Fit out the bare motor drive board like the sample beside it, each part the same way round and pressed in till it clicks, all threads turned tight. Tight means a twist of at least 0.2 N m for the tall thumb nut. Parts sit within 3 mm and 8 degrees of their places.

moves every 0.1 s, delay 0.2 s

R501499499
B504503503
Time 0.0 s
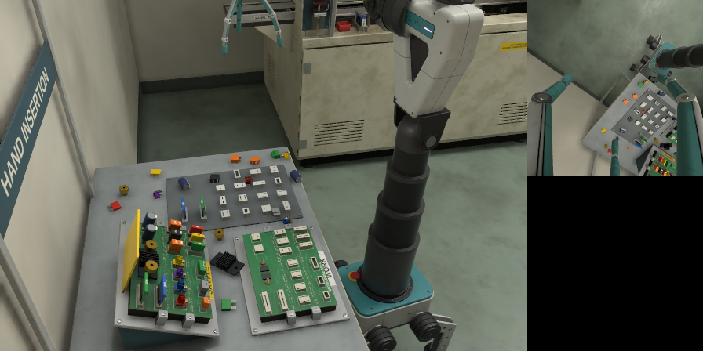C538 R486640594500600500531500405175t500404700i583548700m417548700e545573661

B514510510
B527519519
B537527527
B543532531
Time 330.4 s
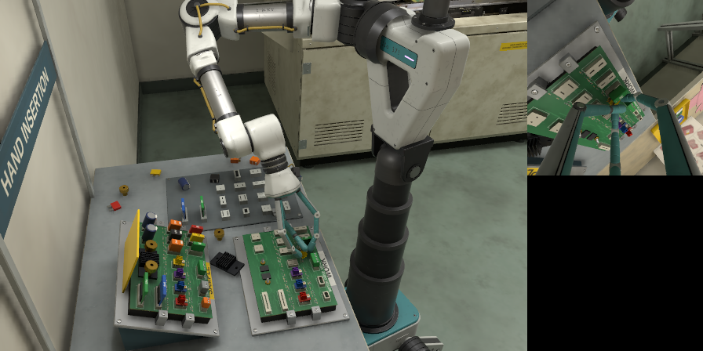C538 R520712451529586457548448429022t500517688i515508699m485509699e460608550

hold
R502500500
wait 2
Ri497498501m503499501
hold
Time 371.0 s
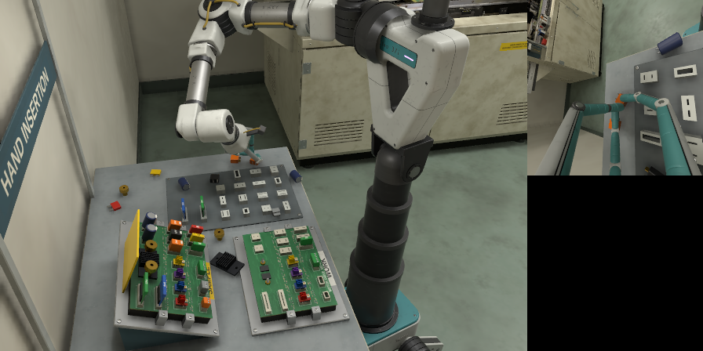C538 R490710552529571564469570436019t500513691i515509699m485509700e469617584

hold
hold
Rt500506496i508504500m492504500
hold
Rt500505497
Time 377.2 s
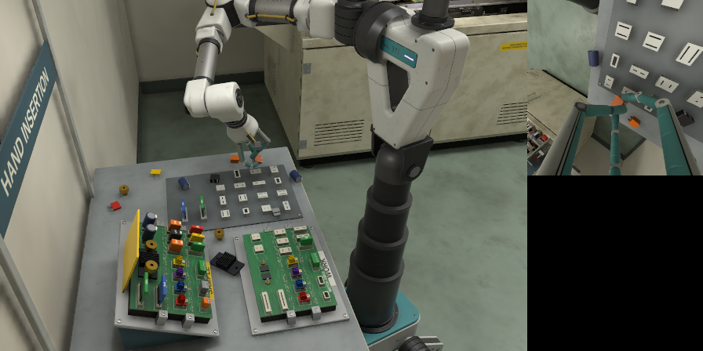C538 R494706538526588540404525508027t500519687i517511701m483510700e473614593

R505496483500535513500e506496510
R505496483500535512500
R505496483500535511500
R505496483500536510500
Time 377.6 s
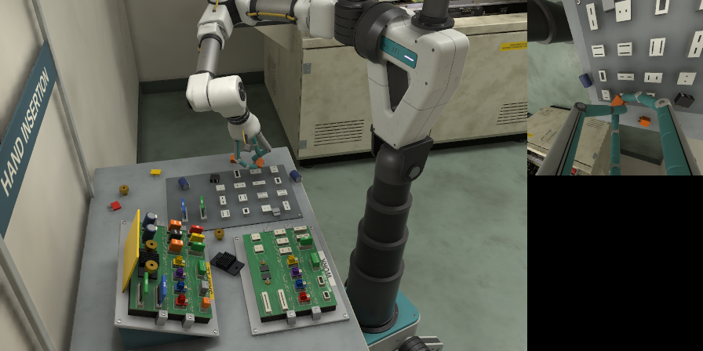C538 R495705533526592531409512540027t500519687i517511701m483510700e474613595

R505496483500536509500
R505496482500536509500
R505496483500536508500
R505496482500536507500
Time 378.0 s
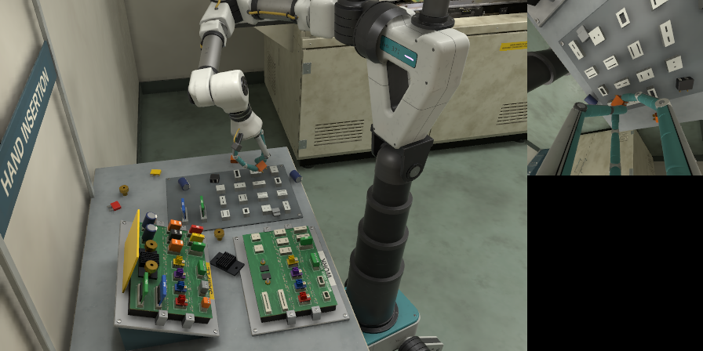C538 R496704526525595520434502575027t500519687i517511701m483510700e476613597

R505497483499537506500e507499509
R505497483499537504500e507498510
R505497483499537504500e506497508
R505496483499537503500
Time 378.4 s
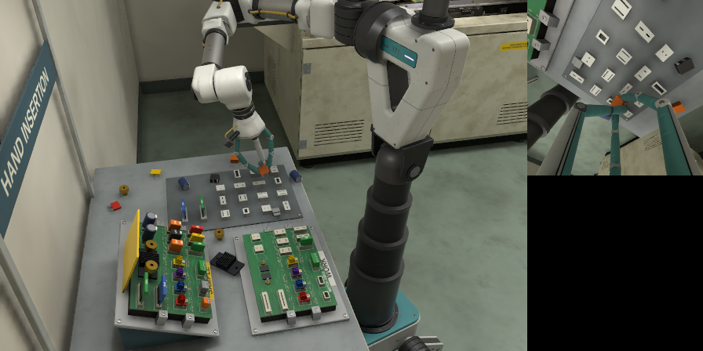C538 R497704520523597510469498595027t500519687i517511701m483510700e477613598

R505496483499537502500
R505497483499537501500
R505497483499537499500
R505497483499537499500
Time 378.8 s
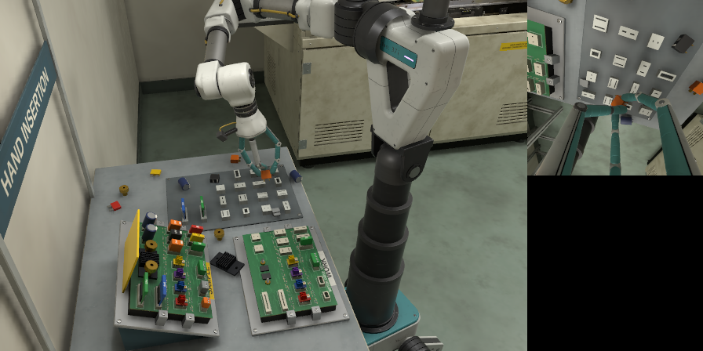C538 R499703514522598499510499600027t500519687i517511701m483510700e478612600

R505497483499537498500
R505497483499537497500
R505497483498537496500
R505497482498537495500e506499507
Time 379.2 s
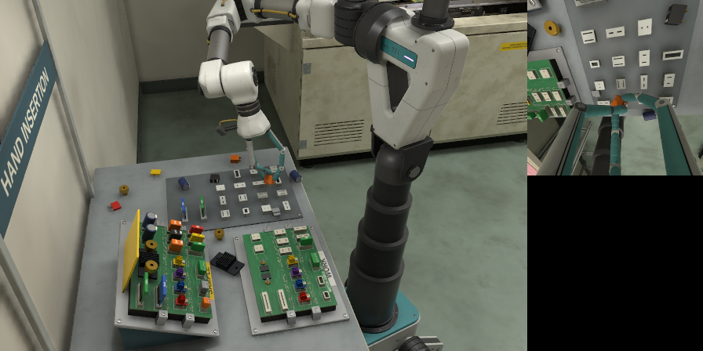C538 R500702508521597489549499587027t500519687i517511701m483510700e479613602

R505497483498537494500
R505497482498536493500
R505497483498536492500
R505497483498536492500
